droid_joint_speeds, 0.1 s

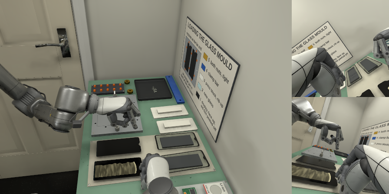R joints 43 34 -35 71 120 -64 -59, 650 -78 27, -20 61 -77, 27 79 55, 0, tips 22 47 87, 19 52 135, 7 47 80, -11 44 72. L joints 19 13 -42 110 -29 -67 53, 640 56 87, 54 -4 -84, -84 2 -54, 0, tips 22 -48 87, 19 -50 134, 7 -47 80, -11 -44 71. Torso joints 722. Base. Camera 581 -498 611, 14 80 -58, 99 -15 2

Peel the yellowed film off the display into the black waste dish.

[0.00, 0.02, 0.00, 0.03, 0.00, 0.01, 0.03, 1.00, 0.000, 0.000, 0.000, 0.000, 0.000, 0.000, 0.000, 0.000, 0.000, 0.000, 0.000, 0.000, 0.05, -0.02, -0.35, -0.06, 0.01, 0.35, -0.05, 1.00, 0.000, 0.000, 0.000, 0.000, 0.000, 0.000, 0.000, 0.000, 0.000, 0.000, 0.000, 0.000, -0.010, 0.000, 0.000, 0.00]
